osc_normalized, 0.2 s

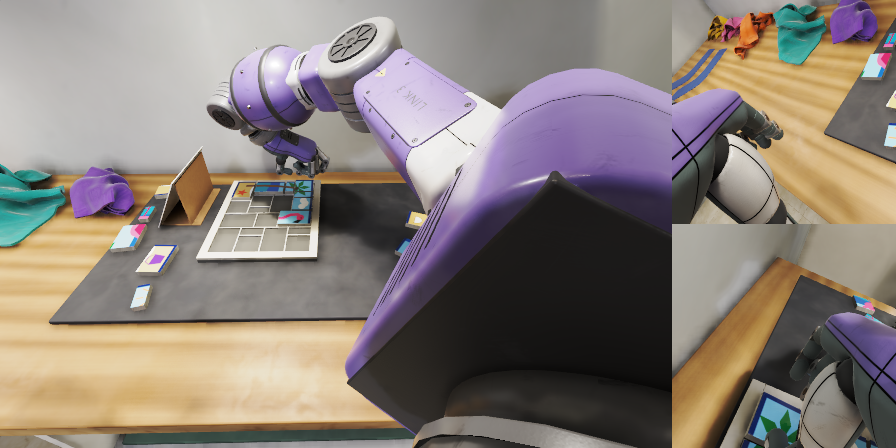R 517 -553 57, 10 -23 -97, -87 -49 3, 31, tips 16 15 108, 16 78 108, 6 44 74, -10 40 66. L 484 -31 206, 0 0 -100, -100 0 0, 96, tips 15 12 123, 21 -106 124, 4 -106 125, -13 -107 122. Base. Head -61 40. Camera 158 -74 404, 38 -67 -64, -87 -49 0

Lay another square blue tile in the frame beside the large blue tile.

[0.000, 0.001, 0.048, 0.000, 0.000, 0.000, 0.35, 0.000, 0.000, 0.000, 0.000, 0.000, 0.000, 0.000, 0.000, 0.000, 0.000, 0.000, 0.000, 0.000, 0.000, 0.000, 0.000, 0.000, 0.000, -1.00, 0.000, 0.000, 0.000, 0.000, 0.000, 0.000, 0.000, 0.000, 0.000, 0.000, 0.000, 0.000, 0.000, 0.000, 0.000, 0.000, 0.000]
